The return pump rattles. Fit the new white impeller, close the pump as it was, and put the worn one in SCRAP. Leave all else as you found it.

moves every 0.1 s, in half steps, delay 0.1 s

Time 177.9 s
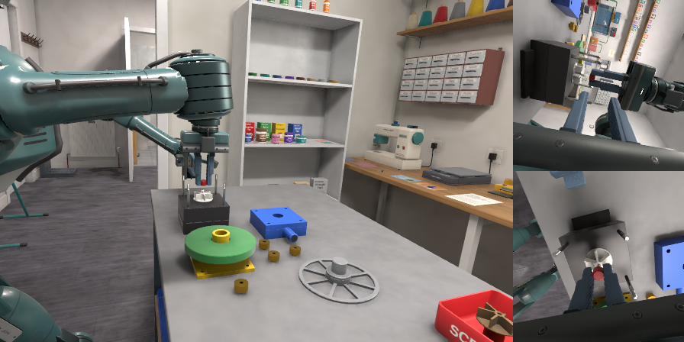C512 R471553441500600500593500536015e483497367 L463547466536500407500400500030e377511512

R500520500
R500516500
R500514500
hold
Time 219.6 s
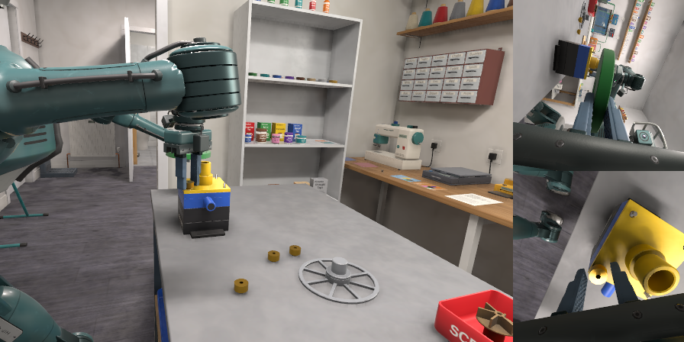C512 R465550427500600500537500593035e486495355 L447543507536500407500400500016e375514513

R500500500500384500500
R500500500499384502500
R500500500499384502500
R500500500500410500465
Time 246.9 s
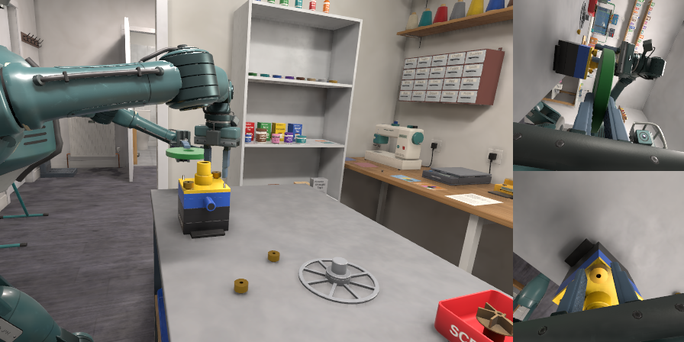C512 R477550455500600500600500493035e475493380 L447543507536500407500400500016e375514513

R500500500499384502500
R500500500499384502500
R499500502500384503500
R498502499502384501500e503502500
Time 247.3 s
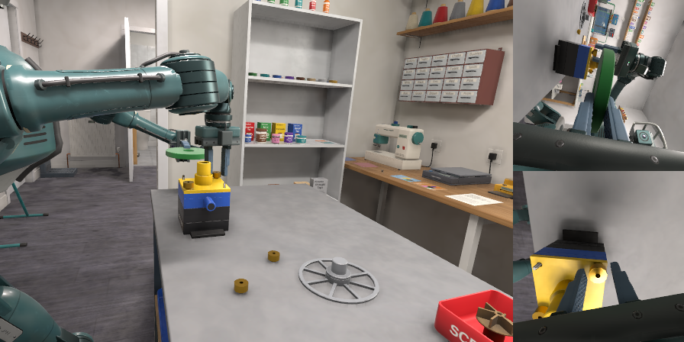C512 R477550455500600500562500578035e476496380 L447543507536500407500400500016e375514513

R500500500502386501500
R500498500500384500500
R500500500500384500500
R500500500500392500464
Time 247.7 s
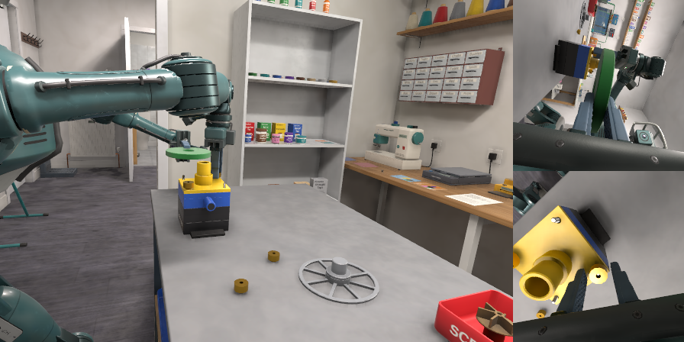C512 R477550455500600500492500600035e476496380 L447543507536500407500400500016e375514513

R500500500500432500500
R500500500
hold
R500502500500508500500
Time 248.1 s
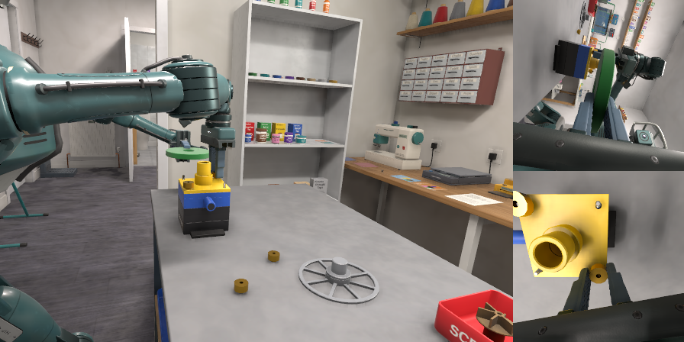C512 R477550455501600500444500583024e476497379 L447543507536500407500400500016e375514513

R500502500500550500500
R500502500500594500500
R500502500500616500500
R500502500500622500500
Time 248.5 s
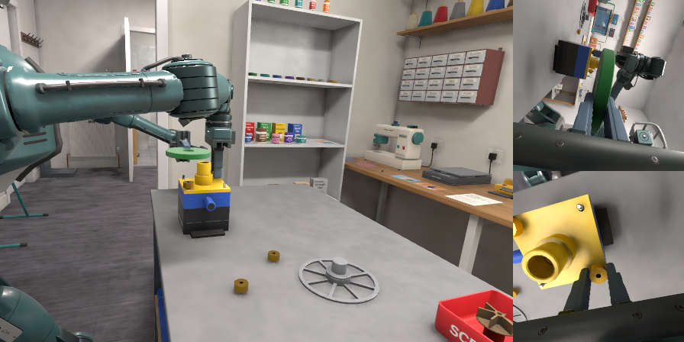C512 R477550455500600500476500597023e476496379 L447543507536500407500400500016e375514513

R500502500500622500500
R500502500498620499500
R500502500498620499500e496486502
R500502500498622499500
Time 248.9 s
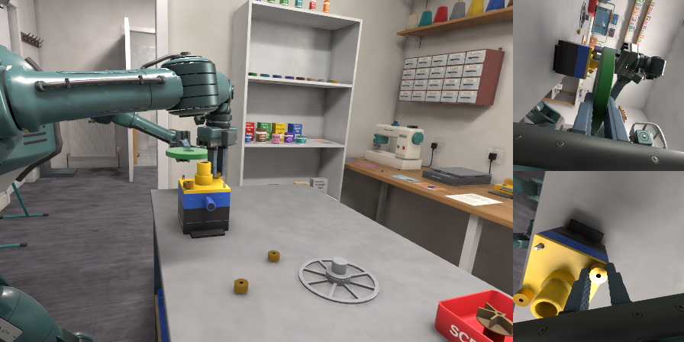C512 R477550455500600500561500579023e476496380 L447543507536500407500400500016e375514513

R500502500498622499500
R500502500498622499500
R500502500498620499500
R500502500498620499500
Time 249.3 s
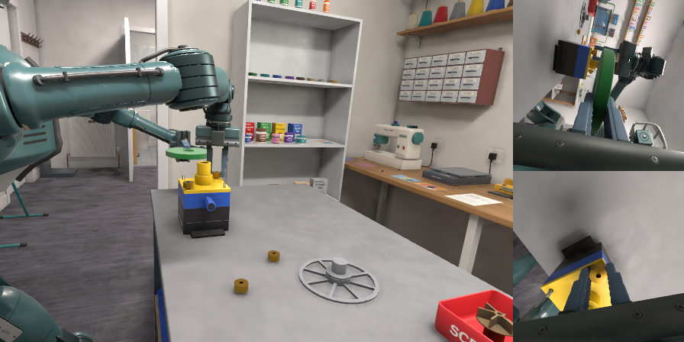C512 R477550455500600500600500502023e475493380 L447543507536500407500400500016e375514513

R500502500498622499500
R500502500498622499500
R500502500498622499500
R500502500497620498500
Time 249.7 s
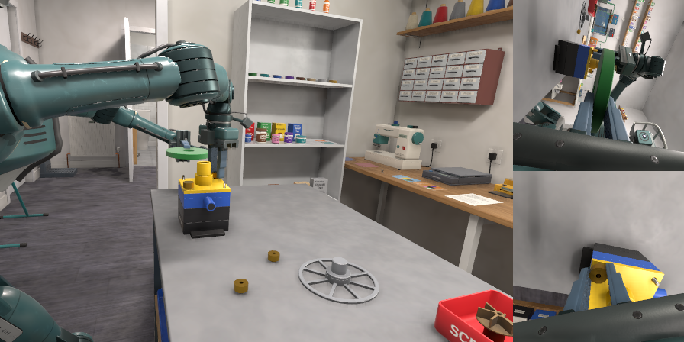C512 R478550455499600501564501423023e475491379 L447543507536500407500400500016e375514513

R500502500497620498500
R500502500498622499500
R500500500498622499500e492482504
R500502500498614499500
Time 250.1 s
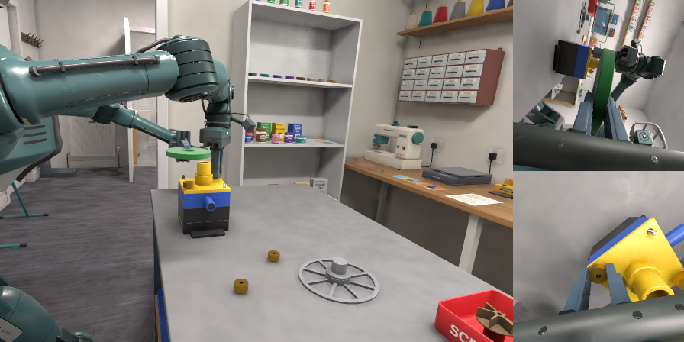C512 R478550455500600501469501405023e474488380 L447543507536500407500400500016e375514513

R500500500498572499500
R500500500498528499500
hold
hold
